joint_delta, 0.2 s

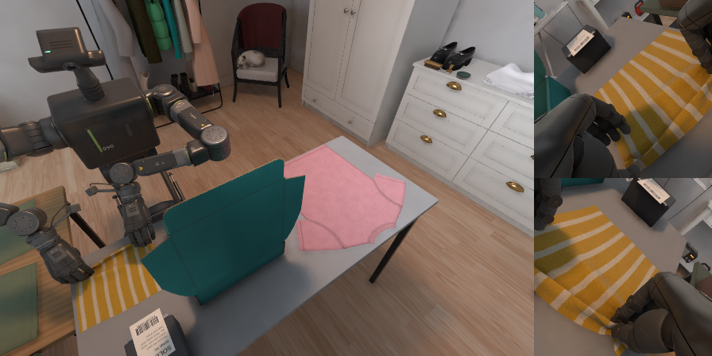R joints -43 122 28 129 43 -37 82, 446 -244 15, -1 5 -100, 98 21 0, 0, tips 15 42 125, 22 52 126, 4 50 125, -12 47 122, -27 49 109. L joints 92 13 -93 115 42 -86 93, 435 -71 39, 3 -6 -100, -98 22 -4, 38, tips 14 -20 124, 22 -74 126, 4 -73 125, -12 -74 122, -28 -75 109. Torso joints 190. Base. Camera 1066 26 782, -59 39 -71, 57 82 -1

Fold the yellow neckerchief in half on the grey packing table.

R496500501499497501502500t508549466i496469483m501486492r500501500l500501500 L499501499500499501499499t501500500i500500500m500500500r500500500l500500500 B500500500
